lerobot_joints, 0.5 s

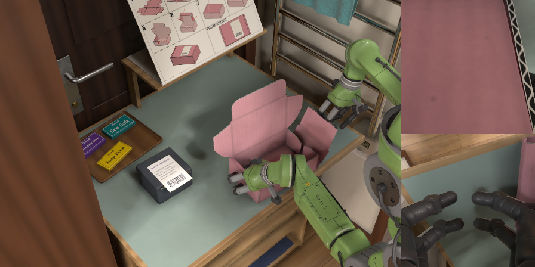R joints 5 -20 73 53 59 -130 -32, 495 -182 69, 5 19 -98, 21 96 20, 16, tips 18 -20 138, 18 12 134, -18 14 134, -18 -14 134. L joints -12 -30 45 82 4 -63 -58, 551 142 19, 70 4 -71, 0 100 5, 6, tips 18 17 128, 18 -5 126, -18 -6 127, -18 15 130. Torso joints 711. Base. Camera -138 783 1140, 57 -42 -71, -62 -78 -4
{"right_j1.pos": 4.5, "right_j2.pos": -19.9, "right_j3.pos": 73.2, "right_j4.pos": 52.6, "right_j5.pos": 58.7, "right_j6.pos": -130.3, "right_j7.pos": -32.1, "right_grip.pos": 13, "right_thumb_x.pos": 18.4, "right_thumb_y.pos": -19.7, "right_thumb_z.pos": 137.7, "right_index_x.pos": 18.4, "right_index_y.pos": 12.1, "right_index_z.pos": 134.2, "right_middle_x.pos": -18.4, "right_middle_y.pos": 14.0, "right_middle_z.pos": 134.0, "right_ring_x.pos": -18.4, "right_ring_y.pos": -13.6, "right_ring_z.pos": 133.8, "left_j1.pos": -12.4, "left_j2.pos": -30.1, "left_j3.pos": 44.7, "left_j4.pos": 82.1, "left_j5.pos": 3.8, "left_j6.pos": -63.2, "left_j7.pos": -58.0, "left_grip.pos": 5, "left_thumb_x.pos": 17.9, "left_thumb_y.pos": 17.1, "left_thumb_z.pos": 127.7, "left_index_x.pos": 18.4, "left_index_y.pos": -5.0, "left_index_z.pos": 126.4, "left_middle_x.pos": -18.4, "left_middle_y.pos": -6.4, "left_middle_z.pos": 126.7, "left_ring_x.pos": -18.4, "left_ring_y.pos": 14.9, "left_ring_z.pos": 130.1, "t1.pos": 711.0, "forward.pos": 0.0, "left.pos": 0.0, "turn_left.pos": 0.0}

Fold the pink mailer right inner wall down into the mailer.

{"right_j1.pos": -1.2, "right_j2.pos": -30.5, "right_j3.pos": 66.3, "right_j4.pos": 74.7, "right_j5.pos": 50.3, "right_j6.pos": -103.6, "right_j7.pos": -45.6, "right_grip.pos": 42, "right_thumb_x.pos": 18.4, "right_thumb_y.pos": -30.3, "right_thumb_z.pos": 130.9, "right_index_x.pos": 18.4, "right_index_y.pos": 38.0, "right_index_z.pos": 127.7, "right_middle_x.pos": -18.4, "right_middle_y.pos": 30.1, "right_middle_z.pos": 130.8, "right_ring_x.pos": -18.4, "right_ring_y.pos": -30.7, "right_ring_z.pos": 130.6, "left_j1.pos": -12.7, "left_j2.pos": -30.0, "left_j3.pos": 44.3, "left_j4.pos": 81.9, "left_j5.pos": 2.8, "left_j6.pos": -62.3, "left_j7.pos": -57.5, "left_grip.pos": 0, "left_thumb_x.pos": 18.8, "left_thumb_y.pos": 13.1, "left_thumb_z.pos": 125.7, "left_index_x.pos": 18.4, "left_index_y.pos": 3.8, "left_index_z.pos": 121.0, "left_middle_x.pos": -18.4, "left_middle_y.pos": 3.3, "left_middle_z.pos": 121.1, "left_ring_x.pos": -18.4, "left_ring_y.pos": -3.0, "left_ring_z.pos": 119.1, "t1.pos": 710.9, "forward.pos": 0.1, "left.pos": -0.1, "turn_left.pos": 0.0}
